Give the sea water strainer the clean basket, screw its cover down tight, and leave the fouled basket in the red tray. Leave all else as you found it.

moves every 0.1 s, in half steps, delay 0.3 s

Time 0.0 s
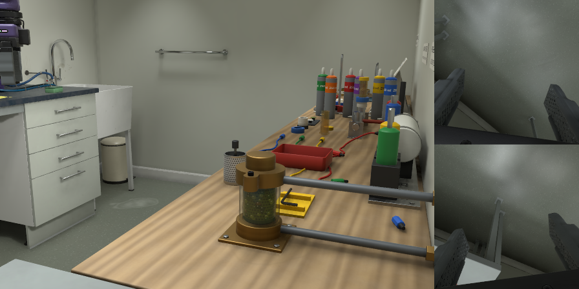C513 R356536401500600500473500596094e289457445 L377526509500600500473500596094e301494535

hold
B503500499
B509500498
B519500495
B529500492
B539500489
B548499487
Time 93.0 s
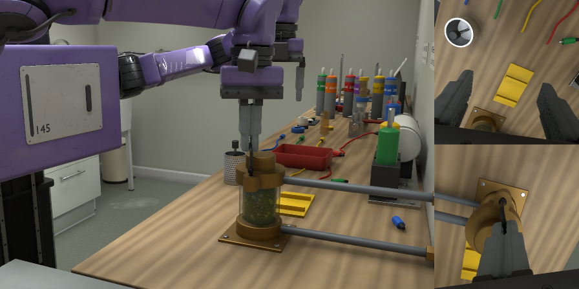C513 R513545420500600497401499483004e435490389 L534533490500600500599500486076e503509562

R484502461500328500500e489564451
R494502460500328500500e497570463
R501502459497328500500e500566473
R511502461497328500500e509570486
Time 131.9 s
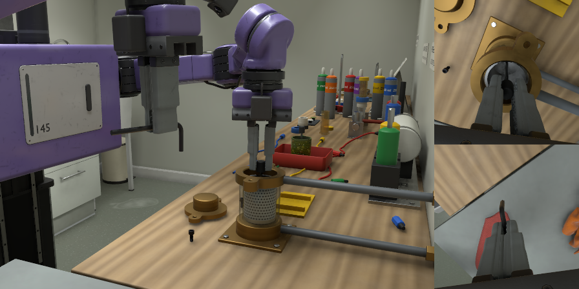C513 R485528370502600501569499428004e407505357 L519554425500600499599500486016e509515507

L500496500
L500490500
L497480505
L491470514
L477464531502500499536
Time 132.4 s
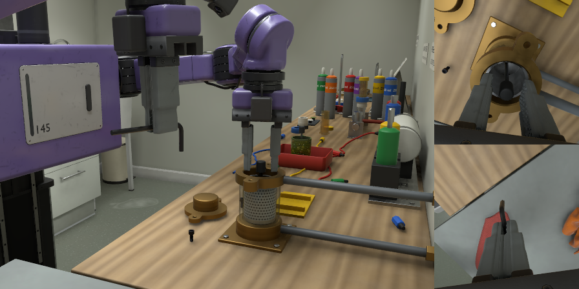C513 R485528370502600501569499428004e407505357 L519554425500600499599500486034e509515507

L462462554e509476550
L442470580
L426484604
L417504618501500502500e512494614
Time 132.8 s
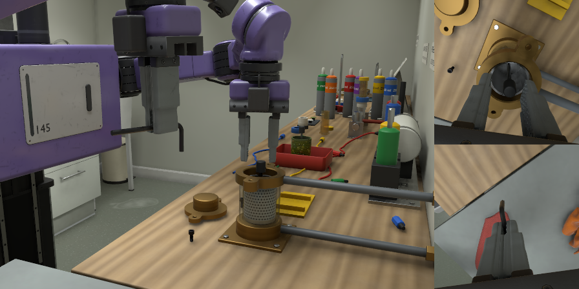C513 R485528370502600501569499428004e407505357 L517550427500600499599500486052e509512509

L414528620e508508613
L422554608e506528604
L434580589e503544582
L452594566
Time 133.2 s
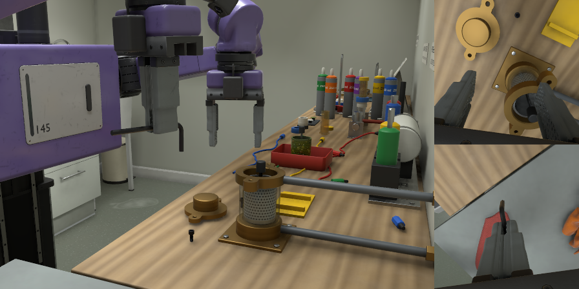C513 R485528370502600501569499428004e407505357 L507548442501600499599499486070e511509522

L469596543
L481582524
L489562512
L494540505
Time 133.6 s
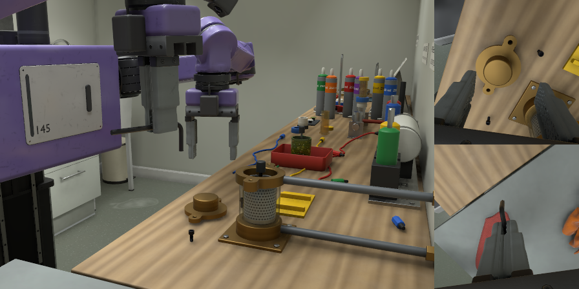C513 R485528370502600501569499428004e407505357 L497559455501600500599499486070e512514536

hold
hold
hold
hold
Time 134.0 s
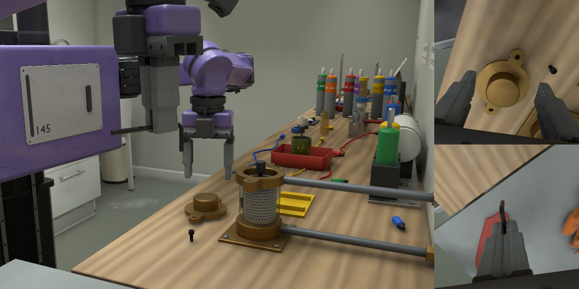C513 R485528370502600501569499428004e407505357 L495569457500600500599500486070e512520539

hold
L500504494
L499510487500498500500e502510487
L499522474e504516478
L498532467e502526466
L498540467500498500500
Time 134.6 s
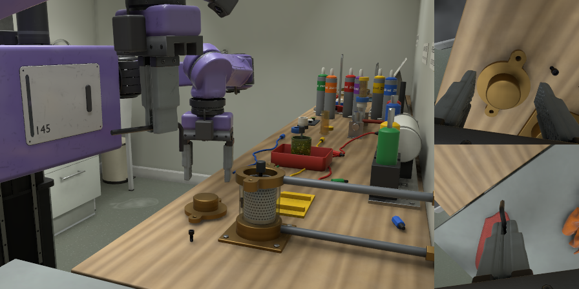C513 R485528370502600501569499428004e407505357 L495569457500600500599500486070e512520539

L498546473
L498544483
L498540491
L500528497
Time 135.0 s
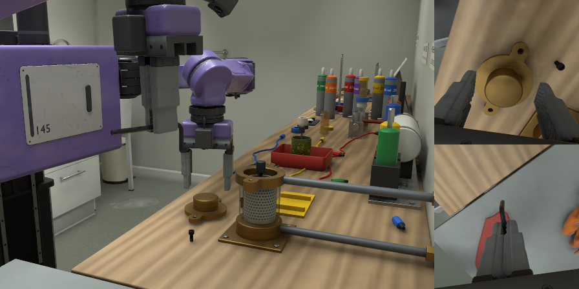C513 R485528370502600501569499428004e407505357 L495573453500600500599500487070e513523535

hold
L500508500
hold
hold
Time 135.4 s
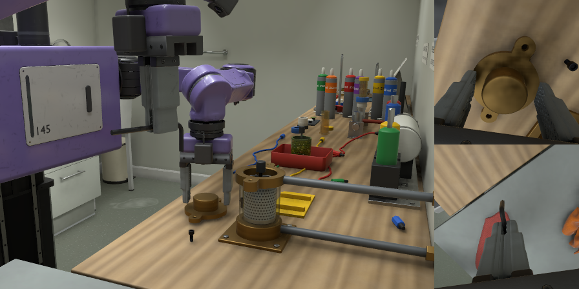C513 R485528370502600501569499428004e407505357 L495579451500600500599500487070e513527533

L500500500500500500460
L500500500500500500460
L500500500500500500460
L500500500500500500490
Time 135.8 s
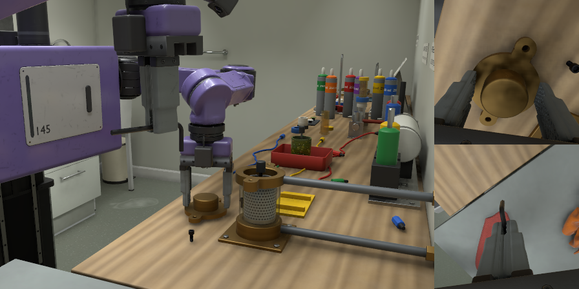C513 R485528370502600501569499428004e407505357 L495580451500600500599500487070e513527533

L500500500500500500490
L500500500500500500490
hold
hold
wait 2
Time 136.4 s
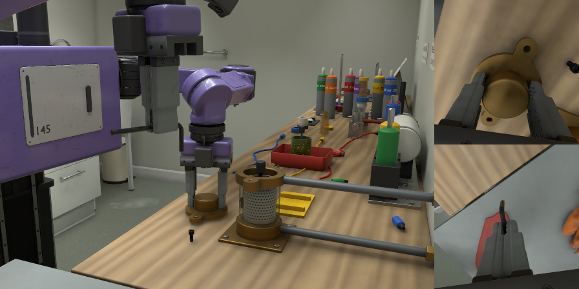C513 R485528370502600501569499428004e407505357 L495581451500600500599500487050e513527533

L500492500
L500482500
L500460500e500482497
L500436497e502468499
L503406495e500448497
L505378493e499432493
L509358489
L514350485499502498500
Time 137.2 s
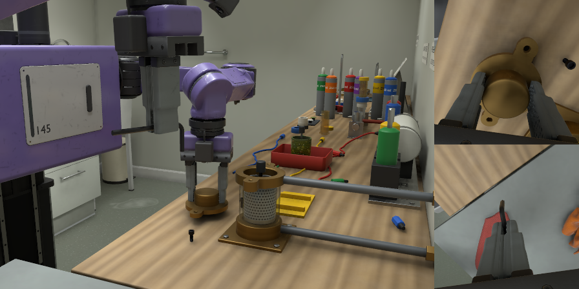C513 R485528370502600501569499428004e407504357 L495577451500600500599500487050e513525532

L521362476e489420475
L534382465
L549416447
L567446431
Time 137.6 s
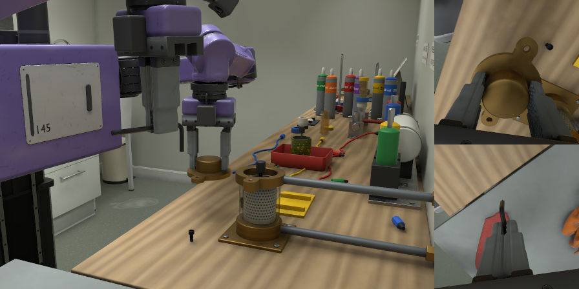C513 R485528370502600501569499428004e407505357 L496558449500600500599500487050e512514531

L579472418e491498420
L585488412
L578504419
L567516431
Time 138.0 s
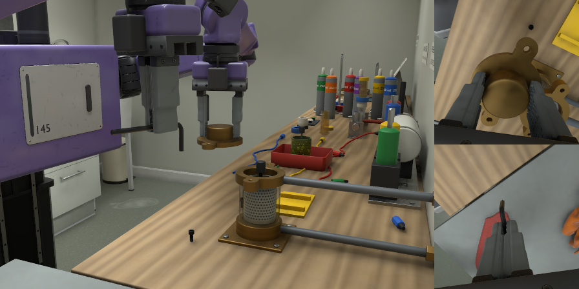C513 R485528370502600501569499428004e407505357 L503543443500600500599500486050e511506524

L549526452
L532532470
L518530484e501530483
L508524493e502522490
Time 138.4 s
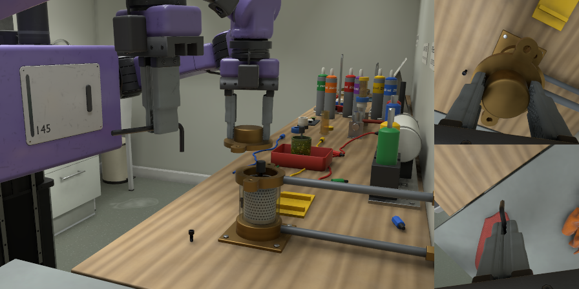C513 R485528369502600501569499428004e407505357 L515543430500600500599500486050e509507512

L503514497
hold
hold
hold
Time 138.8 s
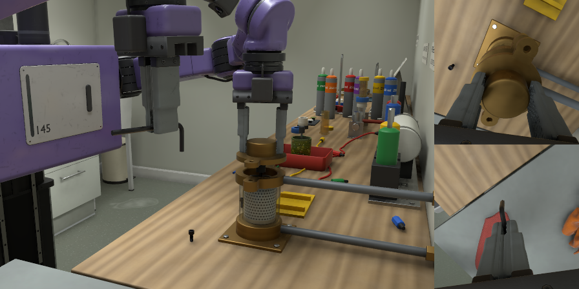C513 R485528370502600501569499428004e407505357 L519548426500600500599500486050e508511508

hold
L498500501
L497504500
L496510501
L496514501
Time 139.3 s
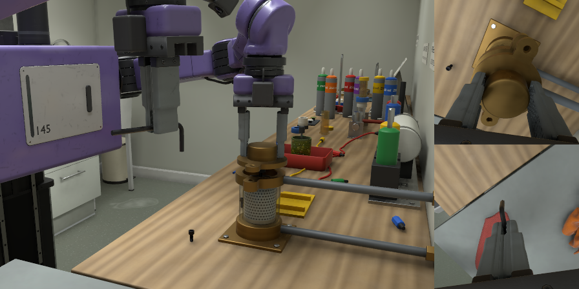C513 R485528370502600501569499428004e407505357 L519549426500600500599500486050e509512508

L496514501
L497514500
L497510500
L498508501
